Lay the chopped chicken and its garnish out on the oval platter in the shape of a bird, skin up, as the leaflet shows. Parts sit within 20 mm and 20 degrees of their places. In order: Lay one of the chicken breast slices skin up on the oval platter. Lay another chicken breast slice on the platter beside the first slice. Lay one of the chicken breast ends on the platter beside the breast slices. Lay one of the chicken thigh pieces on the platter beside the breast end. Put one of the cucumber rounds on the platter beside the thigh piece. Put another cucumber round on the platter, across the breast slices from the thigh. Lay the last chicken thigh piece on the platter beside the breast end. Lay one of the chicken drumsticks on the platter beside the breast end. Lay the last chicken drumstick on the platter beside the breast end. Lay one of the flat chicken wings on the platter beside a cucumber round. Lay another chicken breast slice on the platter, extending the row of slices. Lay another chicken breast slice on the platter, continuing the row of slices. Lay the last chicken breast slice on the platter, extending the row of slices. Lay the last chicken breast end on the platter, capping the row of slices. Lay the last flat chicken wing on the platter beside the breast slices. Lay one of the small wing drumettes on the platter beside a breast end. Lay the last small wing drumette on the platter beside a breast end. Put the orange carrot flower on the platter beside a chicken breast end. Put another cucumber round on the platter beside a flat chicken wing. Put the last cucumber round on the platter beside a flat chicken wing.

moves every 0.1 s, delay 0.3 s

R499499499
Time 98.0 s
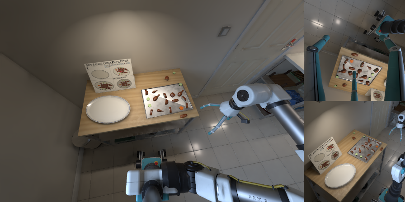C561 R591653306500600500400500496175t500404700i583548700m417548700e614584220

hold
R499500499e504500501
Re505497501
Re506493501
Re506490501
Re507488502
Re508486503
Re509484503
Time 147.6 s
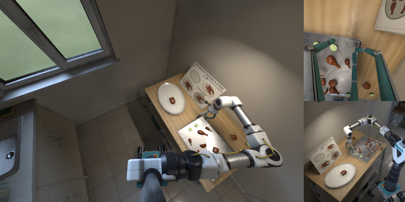C561 R625733340500600500599500514049t500424700i507504699m493504699e639649254

R558498459500502500500
R559498460500502500500
R559498461500502499500
R559499461500502499500
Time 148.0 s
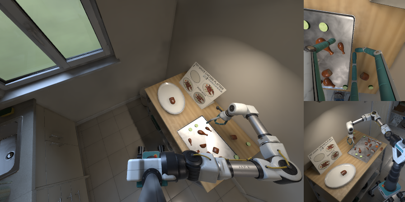C561 R644733326500600500599500512049t500424700i507504699m493504699e639638241

R560499461500502499500
R560499461500502500500e499502491
R559500462500502500500
R554504464500502499500
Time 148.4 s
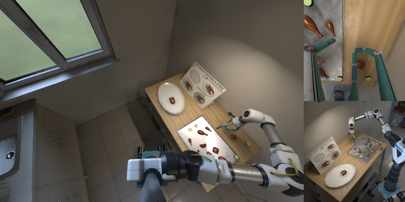C561 R662733315500600500599500510049t500424700i507504699m493504699e637632233

R547508469500502499500
R532512478
R518514487
R507510495
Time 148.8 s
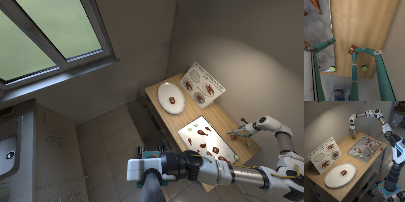C561 R684734301499600500600500508049t500424700i507504699m493504699e636632230

hold
R499500499
hold
hold
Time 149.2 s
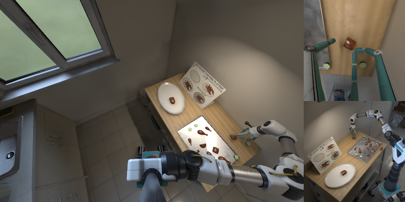C561 R691738297500600500600500507049t500424700i507504699m493504699e637634231

Rt500509501i502501500m498501500
hold
Rt500508501
Rt500505500
Rt500504500
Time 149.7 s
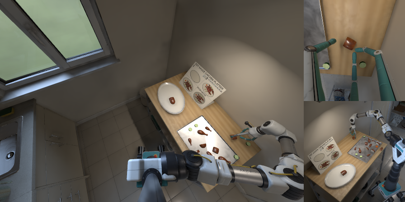C561 R691738297500600500600500507047t500429700i508505699m492505699e637634231

Rt500503499
Rt500503499
Rt500503499
Rt500504499
Rt500503500
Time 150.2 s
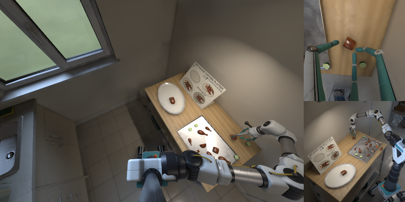C561 R691738297500600500600500507043t500438700i509505699m491506699e637634231

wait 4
R498499500
hold
hold
hold
R498506500
R499513501
R499521501
R499523500
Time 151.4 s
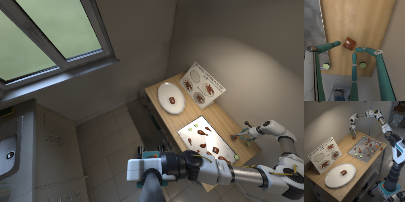C561 R691738297500600500600500507040t500442700i509505699m491506699e637634231

R498520499
R498515499
R499508499
R499504499
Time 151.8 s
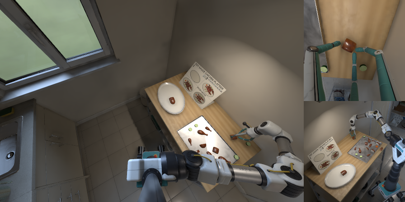C561 R691744298500600500600500507040t500442700i509505699m491506699e637636233

hold
hold
hold
Rt500509500
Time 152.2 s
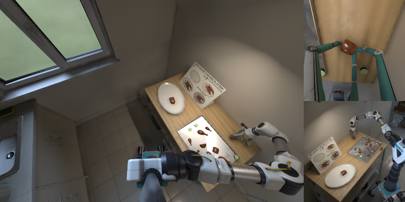C561 R691749297500600500600500507040t500442700i509505699m491506699e638637234

hold
Rt500509500
Rt500509499
Rt500508499
Rt500509499
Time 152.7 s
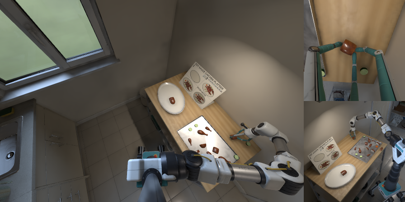C561 R691749297500600500600500507035t500449700i509505699m491506699e638637234

Rt500508499m500498500
Rt500508499i500497500m500497500
Ri501495500m500495499
Ri500494500m500493499
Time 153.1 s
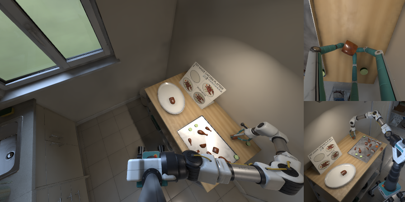C561 R691749297500600500600500507032t500455699i509507699m491507700e638637234

Ri500493500m501493499
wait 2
R498493500
R498486500
R498477499
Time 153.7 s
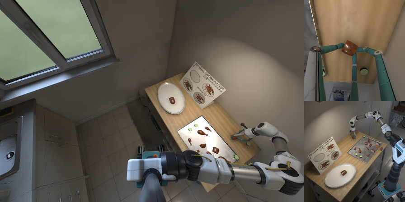C561 R691749297500600500600500507031t500456699i509506700m491506700e638637234

R498472498
R499477499
hold
hold
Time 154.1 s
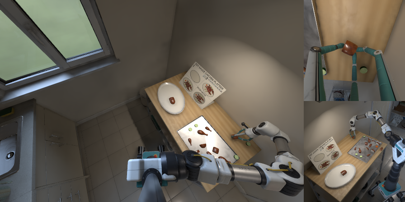C561 R691746298500600500600500507031t500456699i510505701m491506700e637636233

hold
hold
R496487501500504500500
R490477504500507500500e499499497
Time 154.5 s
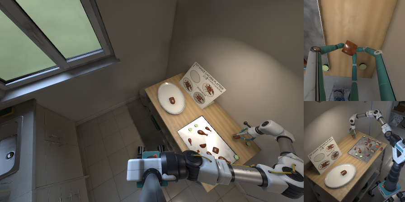C561 R691740298500600500600500507031t500456699i510505701m491506700e637634232

R476472513500512500500
R460475522500514500500
R448483531500516500500
R441490535500517500500
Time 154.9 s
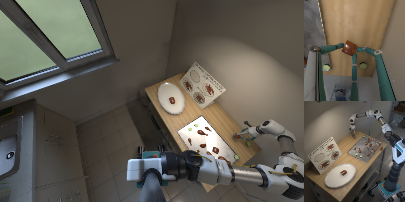C561 R690737298500600500600500503031t500456699i510505701m491506700e636633231

R438495537500517500500
R438498537500517500500
R438498537500517501500e505512518
R438499537500517501500e506517522
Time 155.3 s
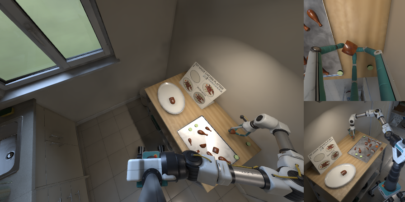C561 R675731307501600500599499486031t500456699i510505701m491506700e636630230

R438498538501518501500
R439499539501518501500
R440498540500518501500
R441499541500517500500
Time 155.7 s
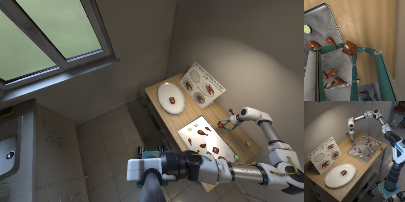C561 R655731320500600500594499467031t500456699i510505701m491506700e637633235

R442499542500517500500
R442499543500517500500
R443498544500517500500
R444498545500517500500
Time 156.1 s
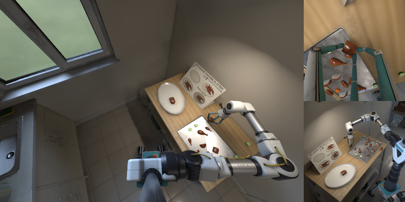C561 R638731331500600500587500451031t500456699i510505701m491506700e639641246

R445498546501518500500
R445498546501518500500
R445498546501517500500
R445498547500517499500
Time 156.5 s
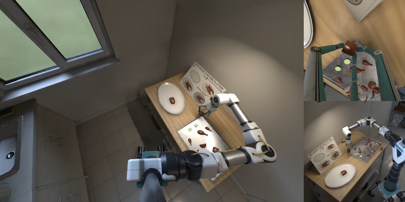C561 R616732348500600499574500433031t500456699i510505701m491506700e638654262

R445498547500517499500
R445498546500517499500
R446499546501517500500
R447500545501517500500
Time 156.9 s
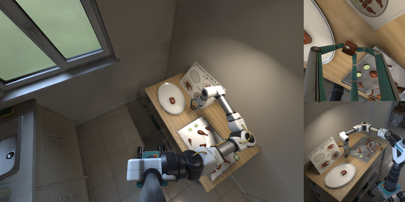C561 R598732364500600500559500419031t500456699i510505701m491506700e631666281

R450504543501517500500
R455508538501516500500
R466515527501514500500
R478521517501510500500
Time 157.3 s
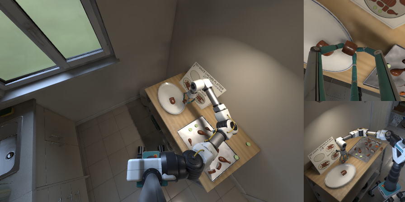C561 R581732379500600500541500409031t500456699i510505701m491506700e619673300

R489526507
R496528502
R499526500501501500500
R499522499
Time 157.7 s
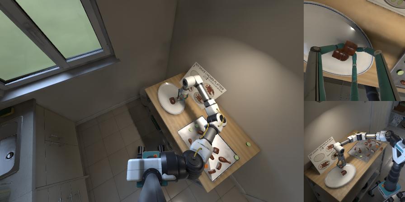C561 R569737390500600500526500403031t500456699i510505701m491506700e609676311

R499514499
hold
hold
hold
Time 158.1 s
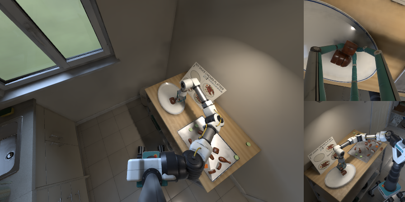C561 R568746391500600500524500403031t500456699i510505701m491506700e607680310

Rt500491501i500500499m500500499
Ri502501499
Rt500491500i503502499
Rt500492500i501501500
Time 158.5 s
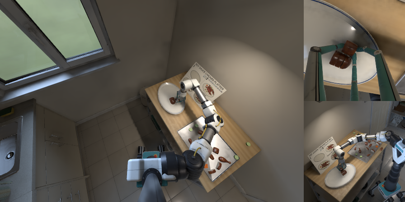C561 R568748391500600501523501403031t500456699i510505700m491505700e607680310

Ri499500500
Rt500497500i498499500m500500501
hold
hold
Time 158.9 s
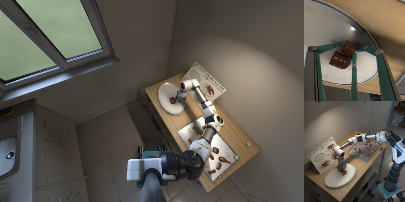C561 R568748391500600500523500403040t500445699i512506699m491505699e607680310

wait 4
R499498498
hold
hold
hold
R500487498
R502475495499501500500
R510463487500504500500
R521461477500508499500
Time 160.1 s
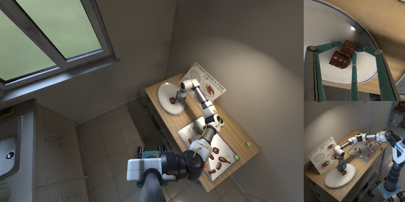C561 R568748391500600500523501403040t500442700i510506699m491505700e607680310

R534468466500512500500
R544480458500515500500
R549490454499516500500
R551495453499517500500
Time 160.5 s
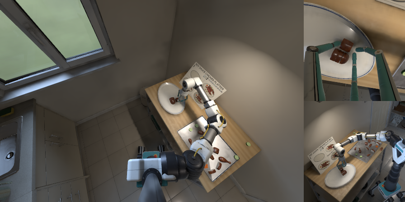C561 R570740388500600500521500402040t500442700i510506699m491505700e611677308

R551497453499517500500
R551498453500517500500
R552498452500517500500
R552498452500517500500
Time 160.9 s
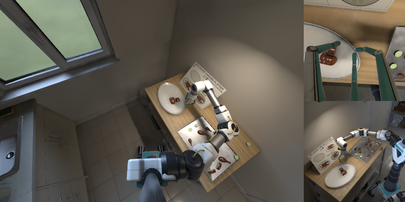C561 R585734375500600500505500400040t500442700i510506699m491505700e624672293

R552498452499516500500
R552498453499516500500
R552498454500516500500
R552498454500517500500
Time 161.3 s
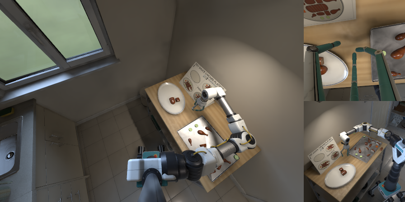C561 R604733358500600501482501402040t500442700i510506699m491505700e634664274

R553498454500517500500e504457453
R554497456500517500500e500461459
R555498457500517500500
R556498457500517500500
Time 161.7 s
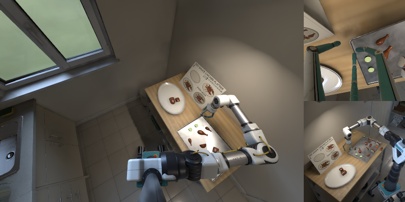C561 R622734343500600500464500407040t500442700i510506699m491505700e639649256

R557498458500516500500
R558498459500516500500
R558498460500516499500
R558498461500517499500
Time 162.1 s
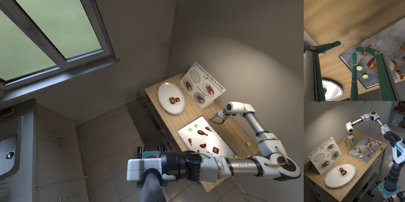C561 R641733329500600500446500416040t500442700i510506699m491505700e638636242

R558498461500517499500
R558498461500517500500
R559498461500517500500
R559498461500516499500e501508496
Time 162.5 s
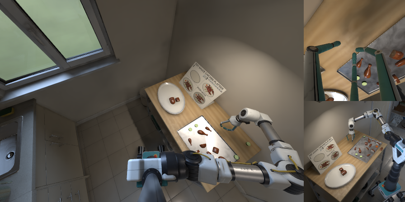C561 R660733316500600500431500427040t500442700i510506699m491505700e636628235

R558498461500516499500
R558499461500517499500
R558499462500517499500
R557501463500517499500
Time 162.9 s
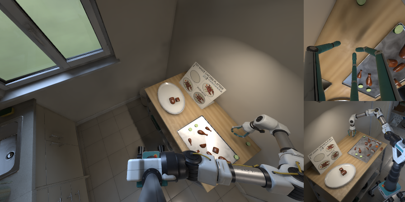C561 R681733303500600500418500442040t500442700i510506699m491505700e636627231

R552504465500516499500
R544508469500515499500
R531512479500511499500
R517513488
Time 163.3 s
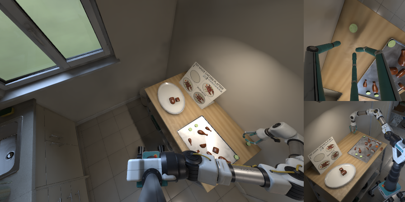C561 R700733291500600500409500459040t500442700i510506699m491505700e636630232

R511509494t500497499
hold
R505504499499501503500
hold
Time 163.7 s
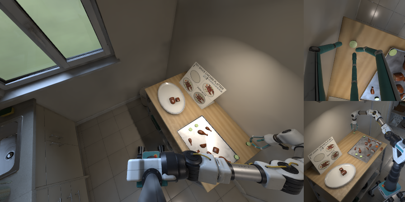C561 R712736283501600501404501472037t500447700i510506699m491505700e638635236

Rt500495500
Rt500497500
Rt500502499i503502499m497502499
hold
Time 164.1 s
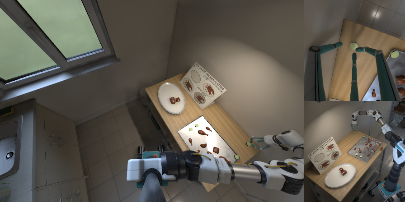C561 R715737283504600502404505473036t500448700i510506699m491505700e641636236

Ri504502500
Ri505503501m496502500
Ri505503501m496502500
Rt500497500i505503500m495503500
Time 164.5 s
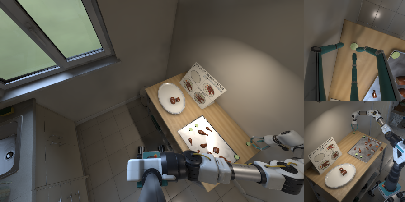C561 R716738282505600502404505473035t500454700i512507698m489507699e641636236

Ri505503500m495503500
Rt500497500i505503500m495503500
Ri504502501m495503501
hold
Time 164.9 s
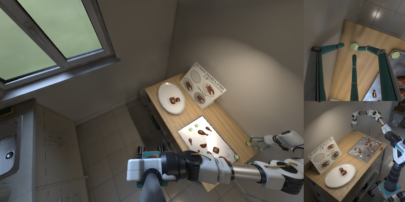C561 R716738282505600502404505473042t500455700i517510699m484509699e641636236

Rt500498500i501501500
Rm499501500
hold
R501502501
